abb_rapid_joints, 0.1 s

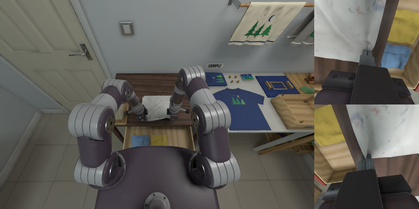R joints -12 54 24 93 1 10 -78, 422 -112 805, -1 0 -100, 100 -1 -1, 5. L joints -8 38 61 64 39 19 -119, 424 92 796, 1 -21 -98, -100 0 -1, 2. Torso joints 771. Base. Head 0 57. Camera 12 0 1633, 54 0 -84, 0 -100 0
T_ROB_R: MoveAbsJ [-12.0,53.6,23.7,93.0,0.6,10.2,-78.3], vmax, fine, tool0;
T_ROB_R: g_MoveTo 5.2;
T_ROB_L: MoveAbsJ [-8.0,37.6,60.7,64.0,38.8,19.2,-119.1], vmax, fine, tool0;
T_ROB_L: g_MoveTo 2.2;
Set_torso [771.0];
Set_base [0.0,0.0,0.0];
Set_head [0.1,57.3];

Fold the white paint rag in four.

T_ROB_R: MoveAbsJ [-12.1,53.2,23.8,93.3,0.4,9.9,-78.0], vmax, fine, tool0;
T_ROB_R: g_MoveTo 0.3;
T_ROB_L: MoveAbsJ [-8.0,37.5,60.8,64.1,38.8,19.2,-119.1], vmax, fine, tool0;
T_ROB_L: g_MoveTo 2.5;
Set_base [-0.1,0.0,0.0];
